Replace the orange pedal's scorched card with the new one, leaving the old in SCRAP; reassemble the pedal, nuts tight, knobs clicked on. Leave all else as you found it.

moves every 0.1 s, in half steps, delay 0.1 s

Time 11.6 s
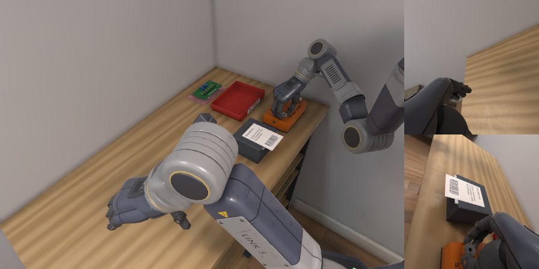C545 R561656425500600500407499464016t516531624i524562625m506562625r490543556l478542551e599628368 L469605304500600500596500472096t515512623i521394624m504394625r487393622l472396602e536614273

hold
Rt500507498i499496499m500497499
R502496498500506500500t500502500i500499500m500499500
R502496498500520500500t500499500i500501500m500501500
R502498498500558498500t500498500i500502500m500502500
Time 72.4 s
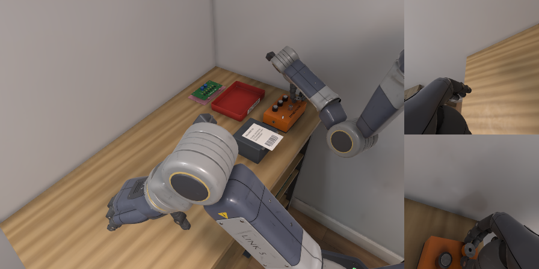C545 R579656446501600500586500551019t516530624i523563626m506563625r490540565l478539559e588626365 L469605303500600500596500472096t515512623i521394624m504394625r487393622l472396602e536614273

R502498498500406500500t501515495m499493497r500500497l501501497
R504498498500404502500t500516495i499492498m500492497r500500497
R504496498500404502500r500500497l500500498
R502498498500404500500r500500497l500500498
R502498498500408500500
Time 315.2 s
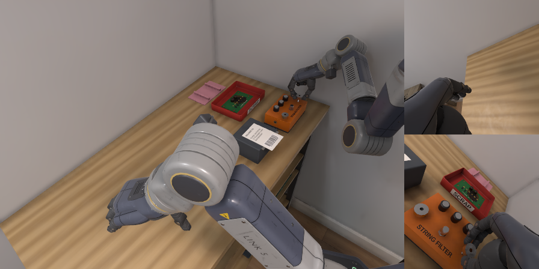C545 R580654447500600500413500550017t515530624i524562625m506562625r490543556l478542551e597629366 L470605303500600500596500473096t515512623i521394624m504394625r487393622l472396602e536614273

hold
hold
hold
R502498498500512500500
R502498498500528500500
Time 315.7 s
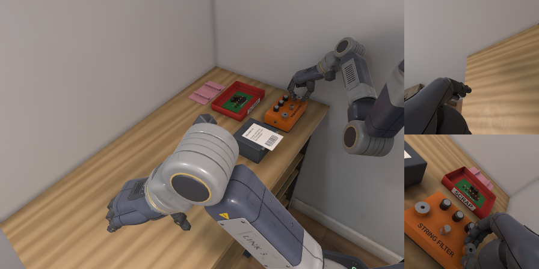C545 R580656447500600500414500551017t515530624i524562625m506563625r490543556l478542551e598629365 L470605303500600500596500473096t515512623i521394624m504394625r487393622l472396602e536614273

R502498498500554500500
R502498498500578500500
R502498498500586500500
R502498498502586500500
R502498500502588500500t502512497
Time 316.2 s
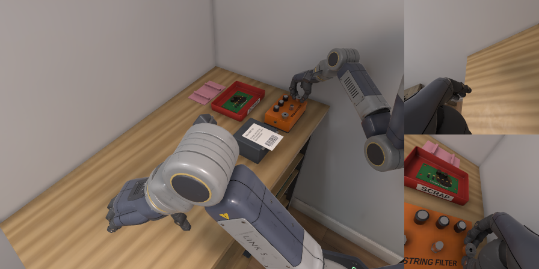C545 R580656447500600500459500591017t514531624i524562625m506563625r490543556l478542551e608630354 L470605303500600500596500473096t515512623i521394624m504394625r487393622l472396602e536614273

R502498500500592500500
R502498500500598502500
R504498500500604500500
R504498500500606500500
R504498500500608500500
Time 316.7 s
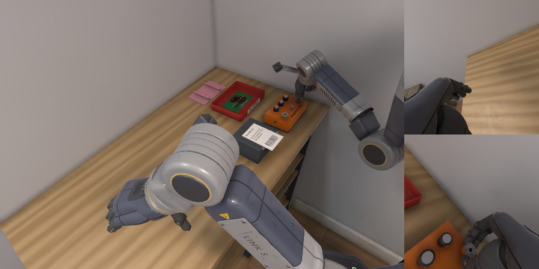C545 R580656447500600500547500588017t515530624i524562625m506563625r490543556l478542551e606630357 L470605303500600500596500473096t515512623i521394624m504394625r487393622l472396602e536614273

R504498500502604500500
R504498498502568500500
R504498498500524500500
hold
hold
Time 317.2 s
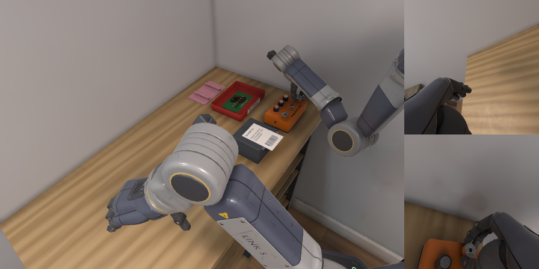C545 R580656447500600501589500546017t515530625i524561625m506562625r490543556l478542551e589627366 L469605303500600500596500473096t515512623i521394624m504394625r487393622l472396602e536614273

R502496498500494500500t500510498i499498500m500493497
R502494498500482500500t500504499i500499500m500497499
R502496498500446500500t500499500i500501500m500501500
R502496496500408500500t499498500i500502500m500502500
R504496496500392500500t499497500i500503500m500504500
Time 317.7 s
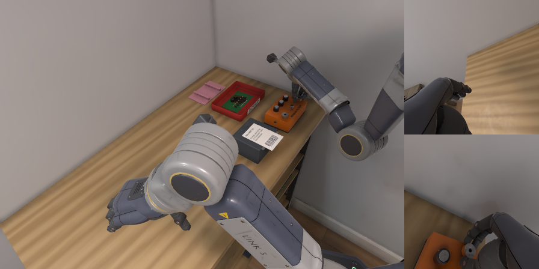C545 R580655447500600500572500569020t516528625i524563625m506563625r490543556l478542551e594628363 L469605303500600500596500473096t515512623i521394624m504394625r487393622l472396602e536614273

R504498498500390500500t499497500i500503500m500504500
R500498498500396500500
R500498498500404502500
R500498500500408502500r500499502l500499501
R502498500502412502500r500498504l501498502
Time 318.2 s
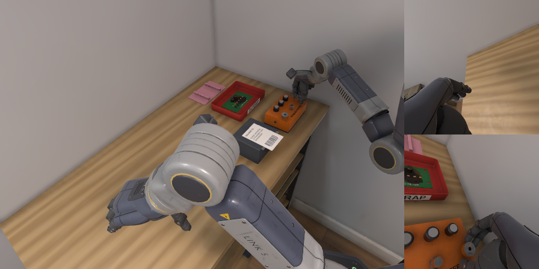C545 R580655446501600499484501599027t515525625i524567626m506567625r490543556l478542551e611629353 L470605303500600500596500473096t515512623i521394624m504394625r487393622l472396602e536614273

R504498500500414502500r500498504l501498502
R504500500500412500500t500501500r500499504l501498503
R502500500500410500500i500501500r500499504l500499505
R500498500502432500500r500500504
R500496500502468502500r500500504
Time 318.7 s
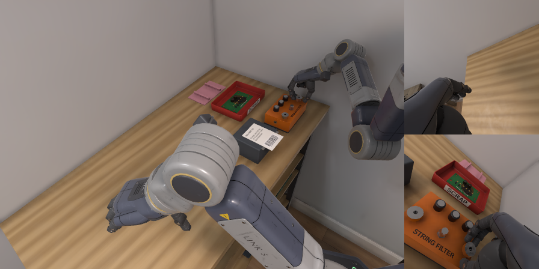C545 R580655447500600500417500556027t515526625i524567625m506567625r490540563l479539557e600629362 L470605303500600500596500473096t515512623i521394624m504394625r487393622l472396602e536614273

Rr500500502l500500502
Rr500500502
Rt500503500i499499500m500499500
Rt500504499
R502500498t500508498i499496499m500497499r500500499l501501499
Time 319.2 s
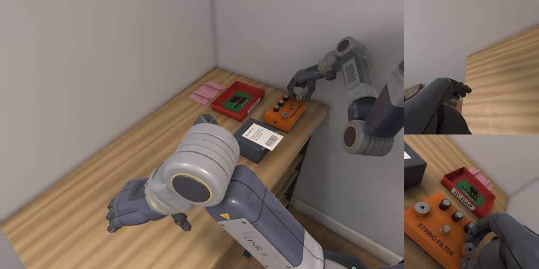C545 R580655447500600500413500550025t515527625i524567626m506567625r490540566l478539559e598629365 L470605303500600500596500473096t515512623i521394624m504394625r487393622l472396602e536614273

R504498498500506500500t500503500i500496500m500496500r499500500l501500500
R502498498500512500500t500504499i500498499m500498499
R502500498500532498500t501510497i500495498m500496498r500500497l500500498
R504500496500564498500t502516494i499493497m500494497
R502498496500582500500t502515495l501500497
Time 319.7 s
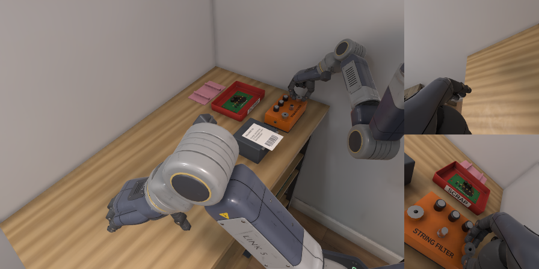C545 R580655447501600500424501565017t515532624i524565625m506564624r490540564l479539558e600629362 L470605303500600500596500473096t515512623i521394624m504394625r487393622l472396602e536614273

R502498498502586502500i498492498m500494498r500500497l501501498
R500498498502586502500l501501498
R500498498502588500500i499491498r500500497l500500498
R500498500500592500500r500500497l500500498
R502498500500596502500
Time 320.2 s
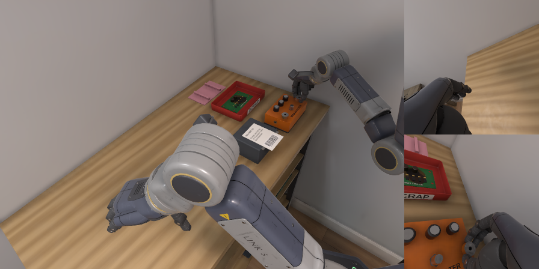C545 R580655446501600500496500600017t515533623i524565625m506564625r490540560l479540554e612629352 L470605303500600500596500473096t515512623i521394624m504394625r487393622l472396602e536614273

R502498500500604502500t503513496r500501497l500501498
R502498500500610500500
R502498502500612498500e395486548
R502498502500596498500r499501499l500501499
R504498500500554500500
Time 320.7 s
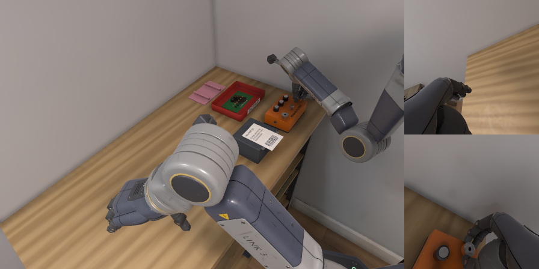C545 R579655447500600500581500559017t515532624i524564625m506563624r490541557l479541552e595628362 L469605303500600500596500473096t515512623i521394624m504394625r487393622l472396602e536614273

R504496500500518500500i498493498r500501499
Rt503514496r500501499
Rt503515495
R504498498502498500500t502510497i499495499m500497499
R504498498502492500500t500503500i500499500m500499500
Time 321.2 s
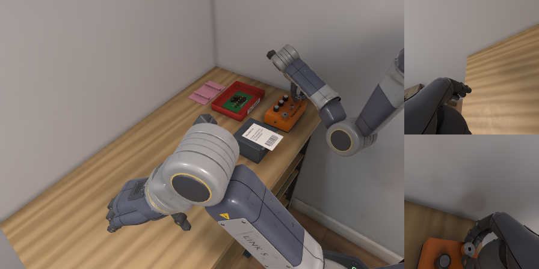C545 R579655447500600500589500545017t515532624i523564625m506563624r490543556l478542551e588626366 L470605303500600500596500473096t515512623i521394624m504394625r487393622l472396602e536614273

R504498500500474500500t500499500i500501500m500501500
R504498500498436500500t499498500i500502500m500503500
R504500498500404500500
R504500496500392502500
R504498498500392502500i500499500
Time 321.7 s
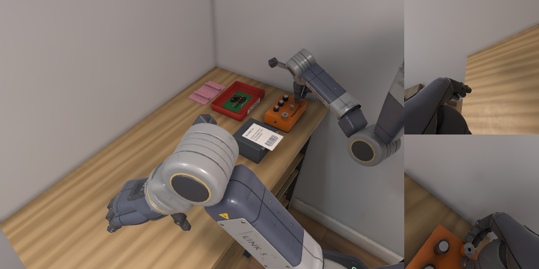C545 R580655447501600500553500585023t515529624i524567625m507566625r490543556l478542551e600629360 L470605303500600500596500473096t515512623i521394624m504394625r487393622l472396602e536614273

R502498500500398500500t500499500i500499500r500499502l500499501
R500498498502404500500r500498502
R500498498502408502500r500499502l500500501
R502498500500412502500r500500502l501500502
R504498500500414500500
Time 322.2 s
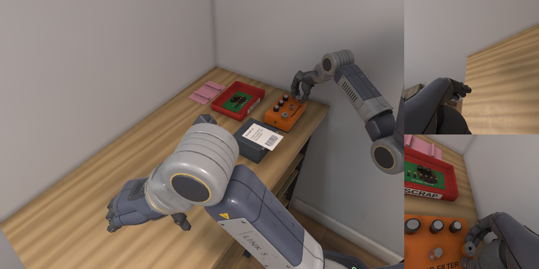C545 R580655446501600500465500594023t515528624i524567625m507566625r490541558l478541552e612629352 L470605303500600500596500473096t515512623i521394624m504394625r487393622l472396602e536614273

R504500500500412500500
R502498498500410500500
R500496498500438502500i500499499
R502496500502476502500
Rt500499500i500501500r500500502l500500502
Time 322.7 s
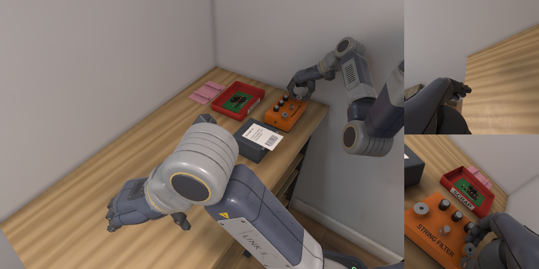C545 R580655447500600500414500550023t515528624i524566625m506566625r490541559l479541554e597629365 L469605303500600500596500473096t515512623i521394624m504394625r487393622l472396602e536614273

R502498496500500498500m500501500l500498503
Rt500499500r500500502
R500500500500500500500r500500502l501499502
R502500500r500500502
Rt500502500i500499500m500499500r500499504l500500503
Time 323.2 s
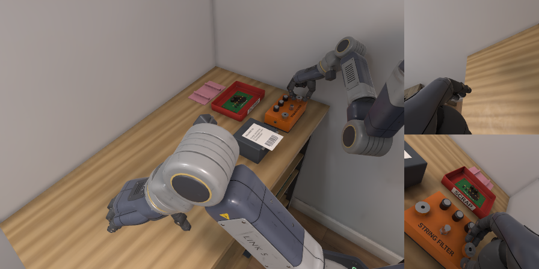C545 R580655447500600500413500550025t515527624i524567625m506567625r490541563l479539557e597628365 L470605303500600500596500473096t515512623i521394624m504394625r487393622l472396602e536614273

Rt500504500i500496500m500496500
R502498498500502500500
R500498498500506500500t501500500i500501500m500501500
R502498498500512500500t501505498i500499499m500499499r500500499l501500499
R502500498500538500500t501512496i499496498m500496498r500500497l501500497
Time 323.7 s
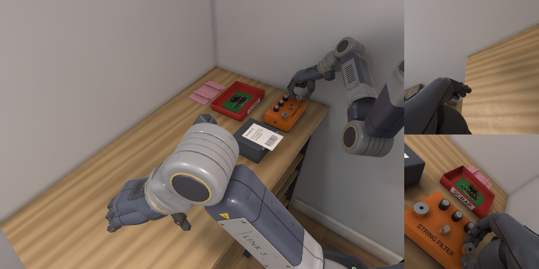C545 R580655447500600500415500553021t515529624i524565625m507566625r490540566l478539560e597629365 L470605303500600500596500473096t515512623i521394624m504394625r487393622l472396602e536614273

R502500498500570500500t501516495i499493498m499493497
R502498498500584500500t501512497i499494499m499494498r500500497l501500497
R502498498502586500500t501507498i499496499m500496499r500500497l501501497
R500498500502586502500t501507498m500495499r500500497
R502498500502588502500t502509497i499495498m500494498r500500497l500500498
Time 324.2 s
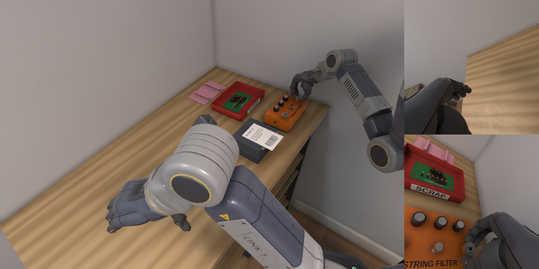C545 R580655446501600500466500594018t515532623i524564625m506566625r490540561l479539555e610629353 L470605303500600500596500473096t515512623i521394624m504394625r487393622l472396602e536614273

R502498500500592500500t502512497i499494499r500500497l500500498
R502500500500600500500t502513496m500494498l500500498
R502500500500606500500t501514496i499493499m500493498r500501498l500501498
R504498500500610500500i499493498
R504498502500610500500l500501499
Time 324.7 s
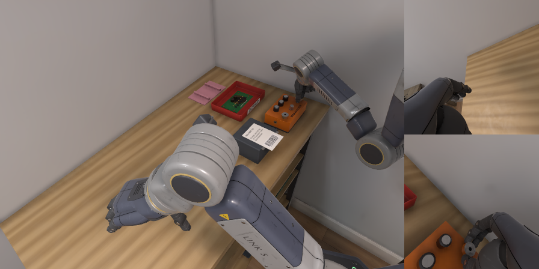C545 R579655447500600500554500584017t515532623i524564625m507565625r491541557l479540552e604629357 L469605303500600500596500473096t515512623i521394624m504394625r487393622l472396602e536614273

R504498500500590500500t501512497i499494498m499494498r499501499l500501499
R504498498500546498500t501510497i499496499m499496498
Rr499501499
Rt501511497m500495498r500502499l500501500
Rt501513496i499495498
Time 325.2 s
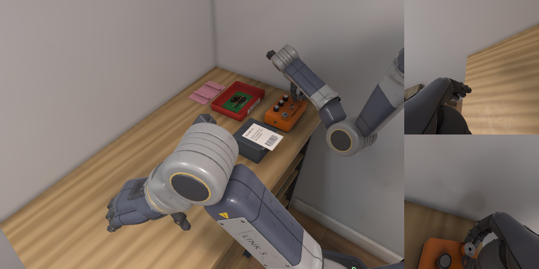C545 R579655447501600500589499546018t515531624i523564625m506564624r490542556l478541551e588626366 L470605303500600500596500473096t515512623i521394624m504394625r487393622l472396602e536614273

R504498498500498500500t500507498i500497499m500497499r500501500
R504498498500492500500t500501500i500499500m499500500r500499500l500499500
R504498498500468502500t500499500i500501500m500501500
R504500498500428502500t500498500i500502500m500503500r500499500
R504500498500398500500m500502500
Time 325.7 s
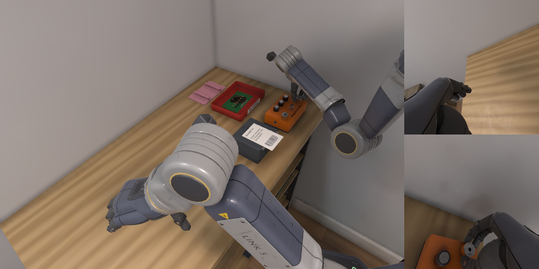C545 R580655447500600500580500560021t516529624i524565625m506565625r490542556l478541551e591627364 L469605303500600500596500473096t515512623i521394624m504394625r487393622l472396602e536614273

R504498498500388500500m500501500
R502498498502390502500m500499500
R500498498502398502500
R500496500502404502500i499500500
R500496500502408502500
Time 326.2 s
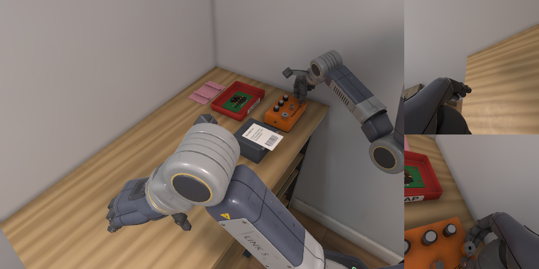C545 R580656446501600499495501600023t515529624i524567625m506566625r490542556l478541551e611629353 L470605303500600500596500473096t515512623i521394624m504394625r487393622l472396602e536614273

R502496498500412502500
R504496500500414500500
R502498500502410500500
R502498500502414502500
R502496500502446502500
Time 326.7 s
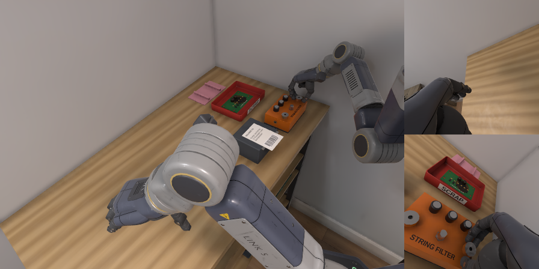C545 R580656447501600500422501563023t515529624i523567625m506566625r490542556l478541551e602629359 L470605303500600500596500473096t515512623i521394624m504394625r487393622l472396602e536614273

R502496500502480500500
Rt500498500m500501500r500498502l501499503
Ri501500500r500499506
Rt500503500i501497500m501497500r500499509l501498508
R502500498i500496500
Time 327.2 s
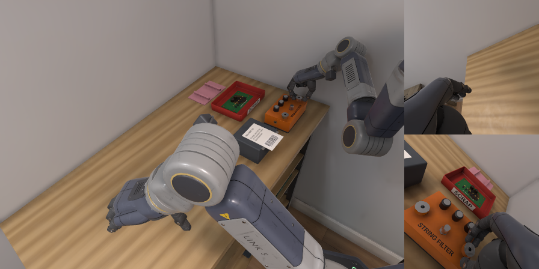C545 R580655447500600501413500550024t515527624i524566625m506566625r490540560l478540554e597628365 L470605303500600500596500473096t515512623i521394624m504394625r487393622l472396602e536614273

R502500498500502500500t500501500i500499500m500499500r500500504
R504500498500508500500t500502499
R504500496500518500500t500508498i499497499m500497499r500501498l500501498
R504500496500546500500t501513496i499494498m500495498r500500497l501500497
R502500498500574500500t501508498i499495499m500496498r500500497l501501497
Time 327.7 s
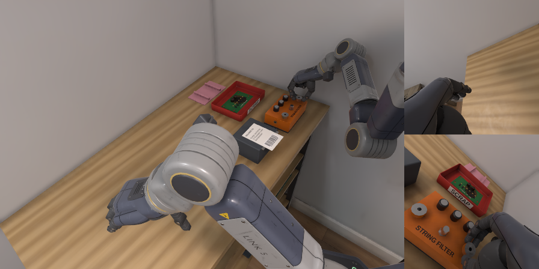C545 R580655447500600500420500559018t515532623i524565625m506565625r490541565l479539558e599629363 L470605303500600500596500473096t515512623i521394624m504394625r487393622l472396602e536614273

R502498498500584500500t502508498m500495498r500500497l501501497
R502498498500584500500t502509497i499494498m500494498r500500497
R502498498502586502500t502511497i499492498r500500497l500500498
R500498500502590502500r500500497l500500498
R500498500500594500500t501511497l500500498
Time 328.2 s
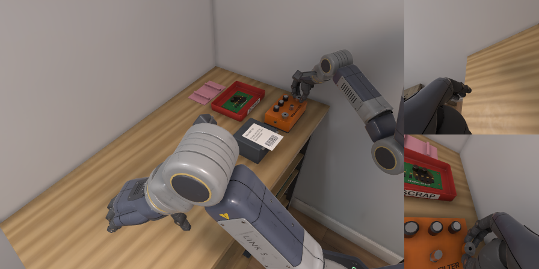C545 R580655446500600500485500599017t516533623i524565625m506565624r490540560l479540554e612629352 L470605303500600500596500473096t515512623i521394624m504394625r487393622l472396602e536614273

R502500500500600500500t501513496i498491498m499492498r500501498l500501498
R502500500500606500500r500501498
R502498500500610500500
R504500500500612500500e391482547
R504498500500582500500t500511497i499493498m501495498r499501499l500501499
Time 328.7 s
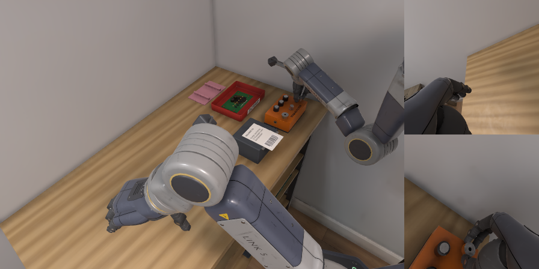C545 R579655447500600500574500567016t516532624i524564625m505563625r490541557l479541552e598629361 L469605303500600500596500473096t515512623i521394624m504394625r487393622l472396602e536614273

R504498498500536498500t500511497i499495498m501497499
Rt500510497r499501499
Rt501510497r500501499
Rt501511497
R504498498500496500500t500505498i499497499m500498499
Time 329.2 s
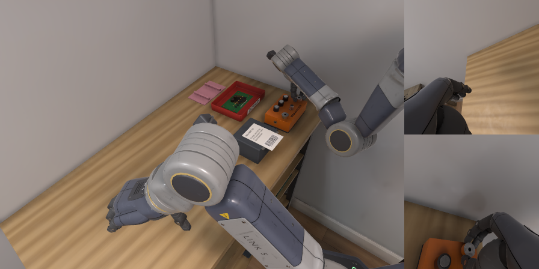C545 R580655447501600500589499545017t515532624i524564625m506563625r490542556l478542551e587626365 L470605303500600500596500473096t515512623i521394624m504394625r487393622l472396602e536614273

R504498498500490500500t499500500i500500501m500501500r500499500
R504500498500462500500t500498500i500502500m500502500
R504500498500420502500t500497500i500503500m500503500
R504498498500396502500
R502496498500390500500i500501500
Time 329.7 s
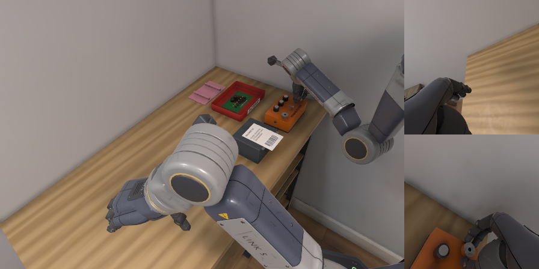C545 R580656447500600500563500577023t516528624i524566625m506566625r490542556l478542551e596629361 L470605303500600500596500473096t515512623i521394624m504394625r487393622l472396602e536614273

R500498498500392500500m500501500r500500502l500499501
R500498498500400502500t500499500r500499505
R500498500502406502500r500499505l501497503
R502498500502410502500r500500503
R504498500500414502500r500500502l501498502
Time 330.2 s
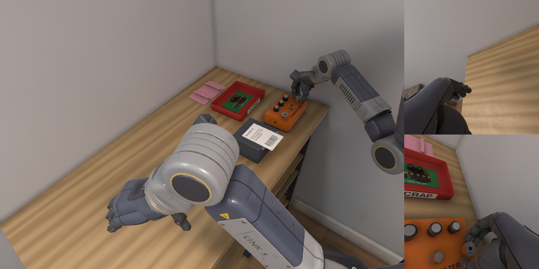C545 R580656446501600500474501597025t515527624i524567625m506567625r490540561l479539553e612629352 L470605303500600500596500473096t515512623i521394624m504394625r487393622l472396602e536614273

R502498500500414500500r500500502l500501504
R502498500500412500500r500500502
R502498500500420502500l500501502
R500496500502452502500
R502496498502484500500r500500501l500500501
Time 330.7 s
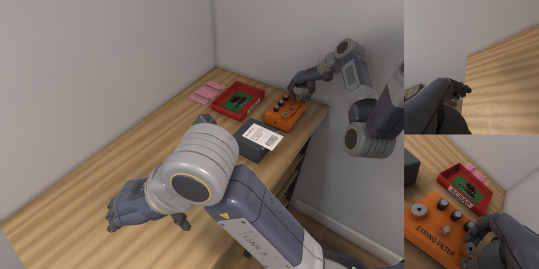C545 R580655447500600500415500553025t515527624i524567625m506567625r490541563l478540557e598629363 L469605303500600500596500473096t515512623i521394624m504394625r487393622l472396602e536614273

Rr500500502
Rt500499501l500500502
R502500498500500500500t500503501i500495500m500495500r500500502l501499502
R500500500
R502500500500502500500t500501500i499500500m499500500
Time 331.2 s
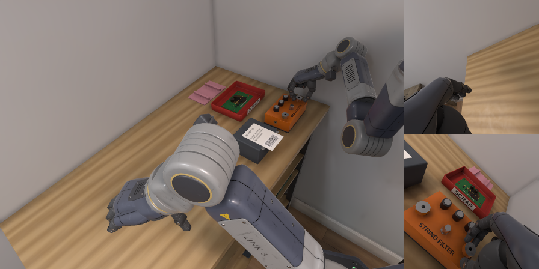C545 R580655447500600500413500550023t515528625i524565626m506565625r490541566l479539560e597628365 L470605303500600500596500473096t515512623i521394624m504394625r487393622l472396602e536614273

R504500498500508500500t500505498i499499499m500499499r500500499l500500499
R504498498500520500500t501511496i499496498m500497498r500500497l500500497
R502498498500548500500t501515495i499493498m500494497
R502498498500576500500t501513496i499493498m500494497r500500497l501500497
R502498498502586500500t501513496i499492498m500493498r500500497
